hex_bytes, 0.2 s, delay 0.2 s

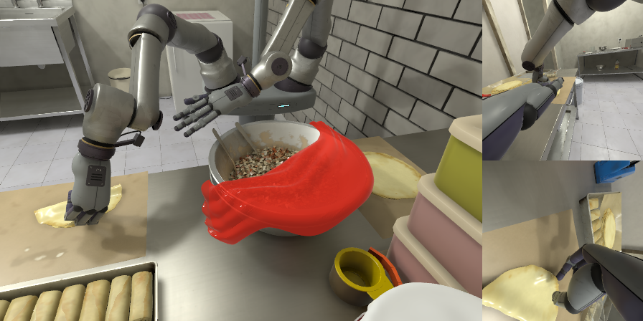R -344 451 408, -66 74 10, 33 41 -85, 4, tips 16 32 137, 24 70 138, 6 37 98, -11 31 89. L -93 384 698, -47 86 20, 66 19 72, 34, tips 61 -114 82, 33 -159 106, 6 -170 111, -22 -162 105. Camera 486, 1 60 80, 100 -2 0

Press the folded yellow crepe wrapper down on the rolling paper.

81F81882A6AE8BC890F74800800800800800800800800800800800800800800800800800800ADE800800800800800800800800800800800800
